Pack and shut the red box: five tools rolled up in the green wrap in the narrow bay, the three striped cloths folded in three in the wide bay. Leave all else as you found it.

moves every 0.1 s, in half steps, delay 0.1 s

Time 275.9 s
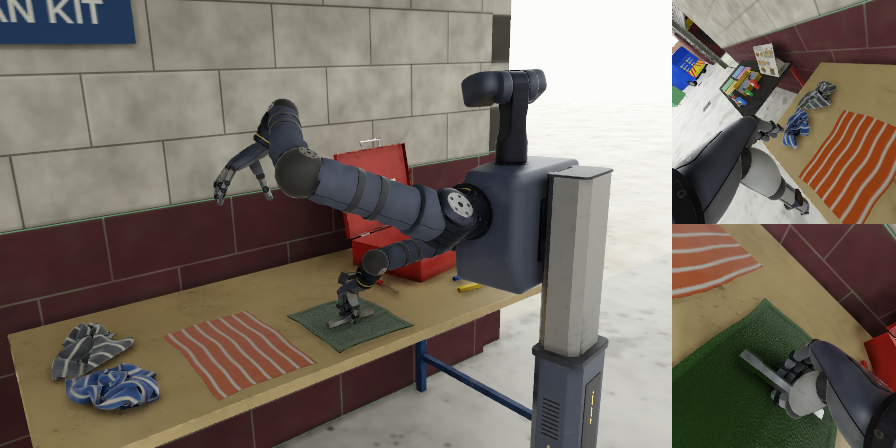C515 R503668621500600500438500578018t515529624i521563625m504562625r488560622l472560609e585616648 L442565574500600500598500518096t515512623i521394624m504394625r487393622l472396602e482539502

Rt500495500i500506500m500507500r500509500l500509500
Rt500496500i500505500l500509500
hold
Ri500502500
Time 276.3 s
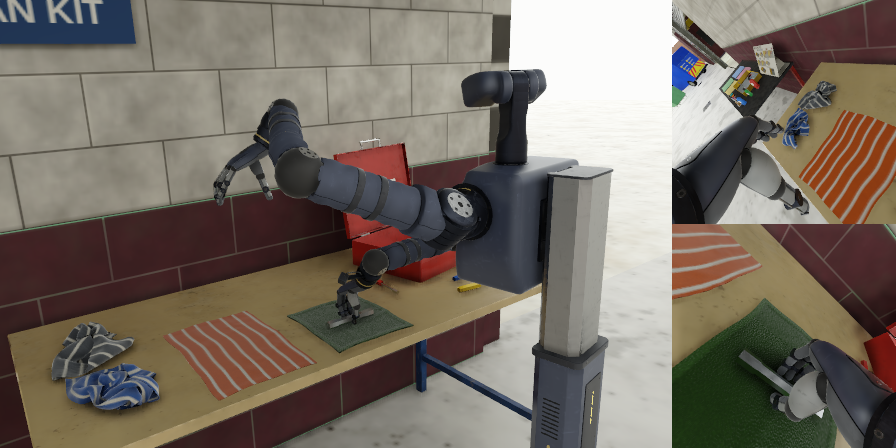C515 R503668621500600500438500578029t515525624i521569625m504569625r488569622l472570609e585616649 L442565574500600500598500518096t515512623i521394624m504394625r487393622l472396602e482539502

Rm500501500
hold
hold
hold
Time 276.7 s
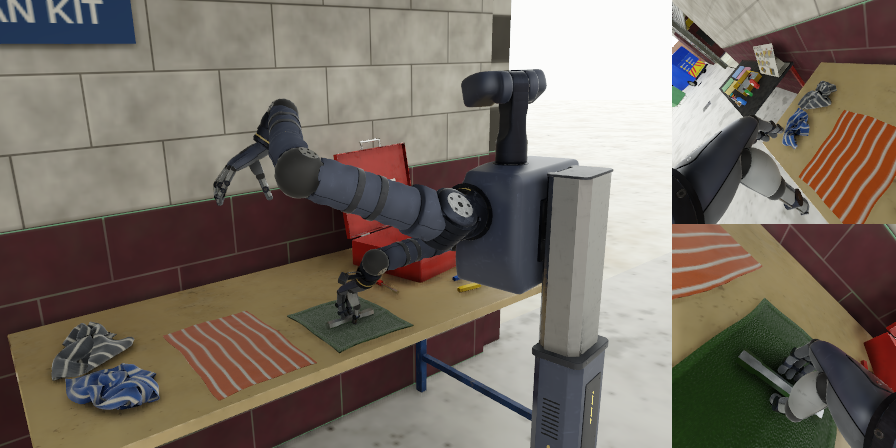C515 R503668621500600500438500578031t515524624i521570625m504570625r488570622l472572609e585616649 L442565574500600500598500518096t515512623i521394624m504394625r487393622l472396602e482539502

R502476501t500496500i500504500m500504500r500504500l501505500
R504452505t500495500i500505500m500505500r500505500
R515442514t500488500i500511500m500511500r500511500l500511500
R531446523e515476537
